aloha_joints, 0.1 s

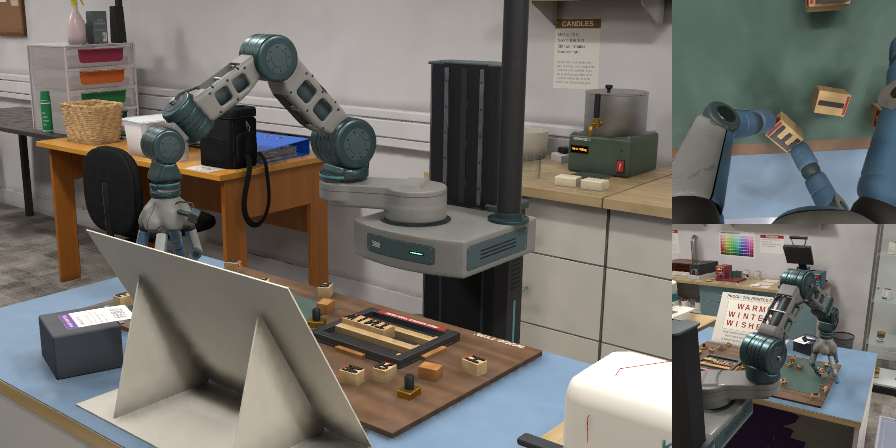R joints 66 -52 36 95 0 49 34, 539 -257 52, 0 0 -100, 66 -75 0, 29, tips 0 -24 158, 119 0 142, 0 23 158, -118 0 144. Torso joints 572. Base. Camera 1594 1189 585, -71 -66 -24, -68 73 -1
[1.157, -0.907, 0.632, 1.650, -0.002, 0.858, 0.595, 0.18, 0.000, -0.024, 0.158, 0.119, 0.000, 0.142, 0.000, 0.023, 0.158, -0.118, 0.000, 0.144, 0.572, 0.000, 0.000, 0.000]

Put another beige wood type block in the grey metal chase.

[1.147, -0.908, 0.578, 1.654, -0.005, 0.911, 0.600, 0.09, 0.000, -0.022, 0.157, 0.116, 0.000, 0.144, 0.000, 0.019, 0.157, -0.117, 0.000, 0.144, 0.572, 0.000, 0.000, 0.000]
